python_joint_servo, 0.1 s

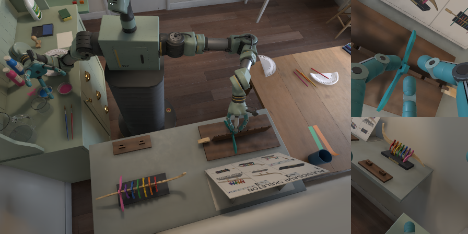R joints -19 40 79 136 -81 91 -127, 266 -361 260, 74 67 -7, 65 -74 -18, 142, tips 0 -82 147, 71 41 147, -71 41 147. L joints 93 95 -84 121 -131 80 -14, 440 512 135, 59 10 -80, 77 -37 52, 24, tips 0 21 147, 18 -10 146, -17 -10 146. Torso joints 375. Base. Camera 796 158 1017, -43 6 -90, 3 100 5
right.servo_j([-0.336, 0.695, 1.370, 2.379, -1.416, 1.587, -2.224])
right.gripper.move(0.142)
right.move_thumb(0.000, -0.082, 0.147)
right.move_index(0.071, 0.041, 0.147)
right.move_middle(-0.071, 0.041, 0.147)
left.servo_j([1.618, 1.654, -1.467, 2.108, -2.285, 1.404, -0.243])
left.gripper.move(0.024)
left.move_thumb(0.000, 0.021, 0.147)
left.move_index(0.018, -0.010, 0.146)
left.move_middle(-0.017, -0.010, 0.146)
torso.move(0.375)
base.move(0.000, 0.000, 0.000)

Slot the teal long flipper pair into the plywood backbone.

left.servo_j([1.607, 1.648, -1.479, 2.122, -2.301, 1.388, -0.211])
left.move_thumb(0.000, 0.020, 0.147)
left.move_index(0.017, -0.010, 0.147)
left.move_middle(-0.018, -0.010, 0.146)
